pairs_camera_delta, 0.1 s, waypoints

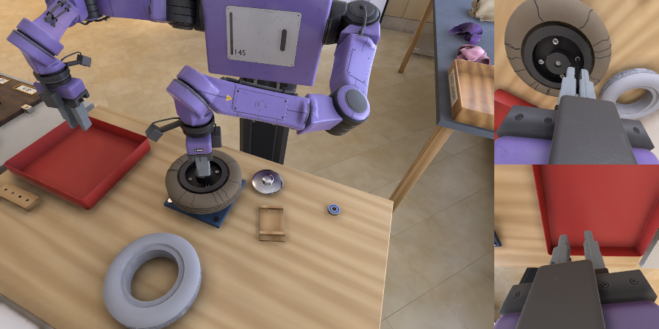R -438 -109 725, -2 68 73, -98 -17 13, 25. L -103 9 659, -2 68 74, 11 73 -67, 8. Base. Camera 637, 2 -68 -73

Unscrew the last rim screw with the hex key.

R: position x=+0 y=+0 z=+0 rotation rx=+0.2 ry=+0.1 rz=-0.4 | L: position x=+0 y=+1 z=+1 rotation rx=+0.0 ry=-0.4 rz=-0.6 grip=-8 | base forward=+0 left=+0 turn_left=+0.0
